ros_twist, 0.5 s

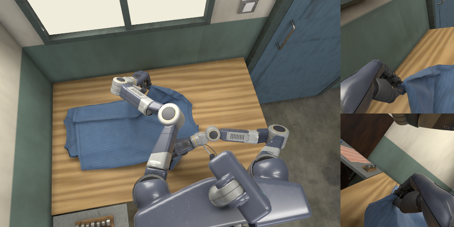R 263 106 122, -12 59 -80, -15 79 60, 0, tips 13 44 124, 22 54 127, 3 46 124, -12 47 122, -28 48 109. L 656 157 159, 0 -28 -96, -82 55 -16, 0, tips 14 -38 124, 21 -52 126, 5 -49 125, -12 -47 121, -28 -49 109. Base. Camera 0 174 1314, 38 -8 -92, -17 -98 2

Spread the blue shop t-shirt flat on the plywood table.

right_twist: {linear: {x: -0.050, y: -0.011, z: 0.009}, angular: {x: 0.10, y: 0.01, z: 0.10}}
right_gripper: {position: 0.000}
right_thumb: {thumb_x: 0.000, thumb_y: 0.000, thumb_z: 0.000}
right_index: {index_x: 0.000, index_y: 0.000, index_z: 0.000}
right_middle: {middle_x: 0.000, middle_y: 0.000, middle_z: 0.000}
right_ring: {ring_x: 0.000, ring_y: 0.000, ring_z: 0.000}
right_little: {little_x: 0.000, little_y: 0.000, little_z: 0.000}
left_twist: {linear: {x: 0.000, y: 0.000, z: 0.000}, angular: {x: 0.00, y: 0.00, z: 0.00}}
left_gripper: {position: 0.000}
left_thumb: {thumb_x: 0.000, thumb_y: 0.000, thumb_z: 0.000}
left_index: {index_x: 0.000, index_y: 0.000, index_z: 0.000}
left_middle: {middle_x: 0.000, middle_y: 0.000, middle_z: 0.000}
left_ring: {ring_x: 0.000, ring_y: 0.000, ring_z: 0.000}
left_little: {little_x: 0.000, little_y: 0.000, little_z: 0.000}
cmd_vel: {linear: {x: 0.000, y: 0.000}, angular: {z: 0.000}}
